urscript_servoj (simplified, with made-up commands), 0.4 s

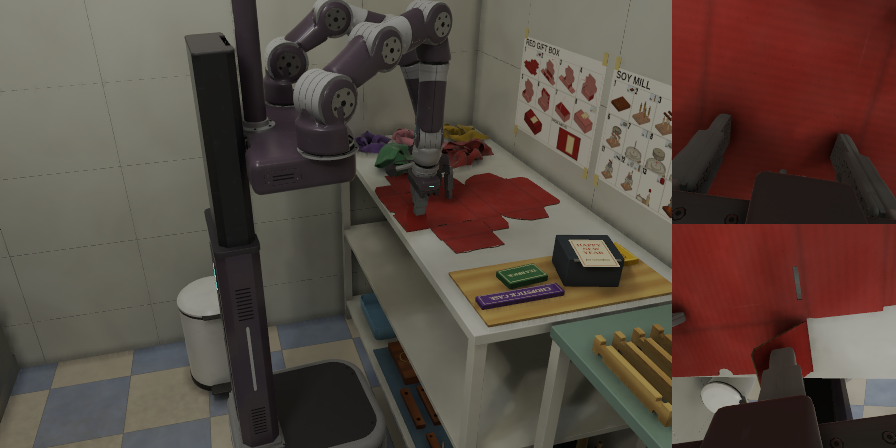R joints -23 60 7 116 -51 -12 74, 353 -21 54, 1 18 -98, 0 -98 -18, 0. L joints -5 51 45 65 35 20 -118, 452 109 17, 0 -20 -98, -100 0 0, 94. Torso joints 833. Base. Camera -244 -1321 768, 24 85 -47, 96 -29 -3
right: servoj([-0.4100, 1.0458, 0.1286, 2.0213, -0.8834, -0.2146, 1.2927])
right: rq_move(255)
left: servoj([-0.0911, 0.8955, 0.7905, 1.1431, 0.6096, 0.3554, -2.0616])
left: rq_move(0)
set_torso([0.833])
set_base([0.000, 0.000, 0.0000])

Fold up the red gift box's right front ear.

right: servoj([-0.5193, 1.1494, 0.1183, 1.8922, -0.8115, -0.1084, 1.3345])
left: servoj([-0.0903, 0.9168, 0.7909, 1.1245, 0.6211, 0.3598, -2.0679])
set_base([0.000, 0.000, -0.0001])
